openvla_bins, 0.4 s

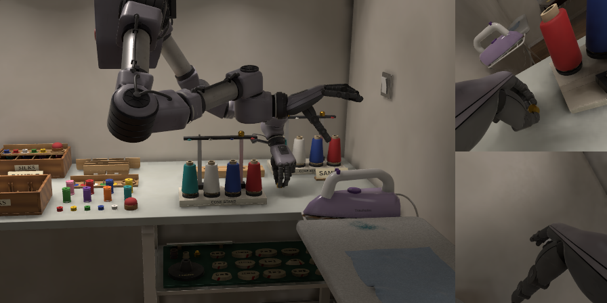R 272 -81 1386, 81 58 5, 58 -81 -11, 96, tips 15 -12 123, 26 105 124, 5 106 125, -16 106 122, -40 102 103. L 188 115 2111, -1 96 27, -36 -25 90, 14, tips 15 -33 124, 22 -62 125, 5 -62 125, -11 -40 60, -27 -38 55. Base. Camera 704, 1 -96 -26

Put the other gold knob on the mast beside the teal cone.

128 128 128 128 128 128 255 128 128 128 128 128 128 128 128 128 128 128 128 128 128 128 123 66 111 127 124 126 1 128 128 128 128 128 128 128 128 128 128 127 126 128 127 126 128 128 128
